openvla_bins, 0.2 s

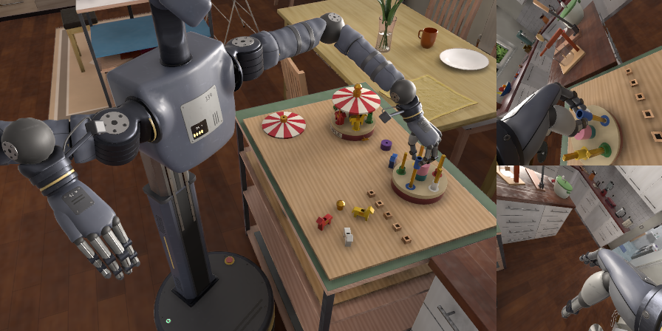R -241 141 720, 5 74 67, 76 40 -51, 96, tips 15 -12 123, 21 106 124, 4 106 125, -13 107 122, -28 104 102. L 533 -20 1276, 12 71 70, -61 -50 61, 13, tips 15 -31 124, 24 -59 125, 6 -59 125, -10 -42 56, -22 -42 51. Base. Camera 1903, -5 -74 -67

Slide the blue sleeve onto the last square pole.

128 128 128 128 128 128 255 128 128 128 128 128 128 128 128 128 128 128 128 128 128 128 128 130 131 126 127 129 1 128 128 128 128 128 128 128 128 128 128 128 128 128 128 128 128 128 128
